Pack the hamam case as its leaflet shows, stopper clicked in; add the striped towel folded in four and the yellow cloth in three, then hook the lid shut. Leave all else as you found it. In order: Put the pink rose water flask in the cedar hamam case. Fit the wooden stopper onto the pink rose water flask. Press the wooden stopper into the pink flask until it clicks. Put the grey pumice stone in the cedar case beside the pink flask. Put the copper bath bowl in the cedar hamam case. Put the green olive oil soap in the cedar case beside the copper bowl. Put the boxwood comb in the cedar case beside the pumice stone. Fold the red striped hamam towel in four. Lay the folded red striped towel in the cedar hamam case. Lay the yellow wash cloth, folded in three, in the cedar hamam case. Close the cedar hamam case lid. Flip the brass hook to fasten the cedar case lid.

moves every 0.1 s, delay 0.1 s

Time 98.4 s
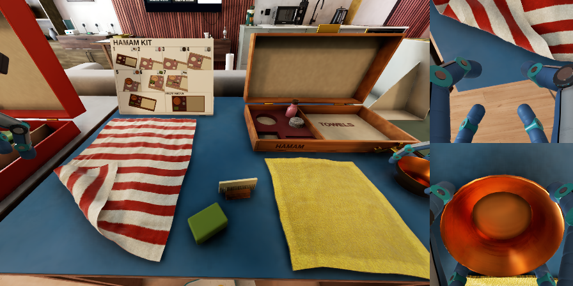C542 R627570300500600500428500430108t500439623i561500623m500560623r442500624e642455266 L423538282500600500585500553055t500534623i534500623m500466623r466500623e367462242 E486542

hold
hold
hold
Rr521500501
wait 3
R499492501
R496484504
R488476510
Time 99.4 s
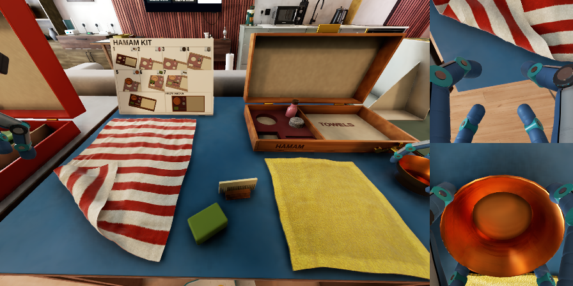C542 R627567301500600500428500430108t500439623i561500623m500560623r442500624e642453265 L423538282500600500585500553055t500534623i534500623m500466623r466500623e367462242 E486542

R479470517
R471470526
R465475531
R461481534
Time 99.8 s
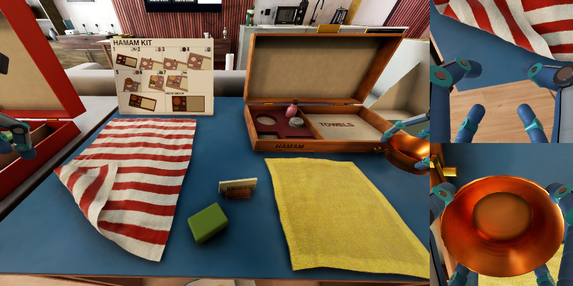C542 R615556312500600500429500430108t500439623i561500623m500560623r442500624e641452267 L423538283500600501585500553055t500534623i534500623m500466623r466500623e367462242 E486542

R460484534
R460487534
R459489535e478503536
R458491536501501500500
